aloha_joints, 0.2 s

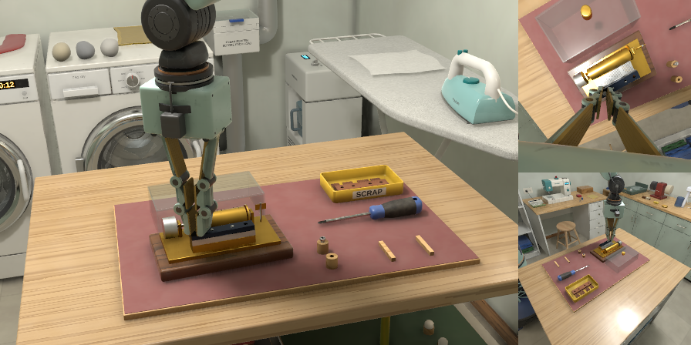R joints 36 41 100 0 39 86, 667 -467 98, -1 0 -100, -85 52 0, 9. Torso joints 145. Camera 755 580 652, -17 -90 -41, -98 20 -3
[0.631, 0.716, 1.745, -0.008, 0.685, 1.495, 0.05, 0.145]

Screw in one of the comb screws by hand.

[0.632, 0.716, 1.745, -0.003, 0.685, 1.840, 0.00, 0.145]
